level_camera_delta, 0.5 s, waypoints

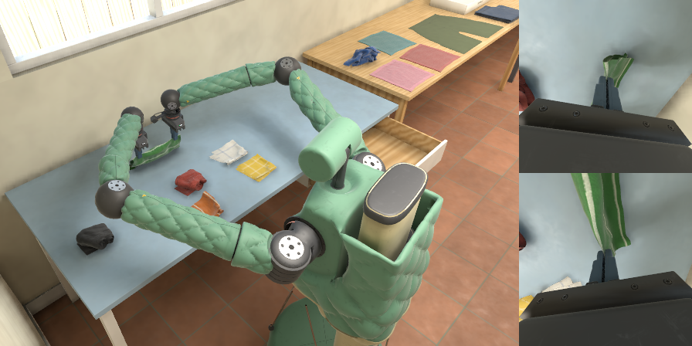R -397 1130 1545, -9 99 10, -69 -13 72, 2. L -532 1131 1415, -10 99 10, -69 -14 71, 2. Base. Camera 2031, -1 66 75, 100 1 0

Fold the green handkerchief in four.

R534536463518500518498 L534536464518500517498 B500500500
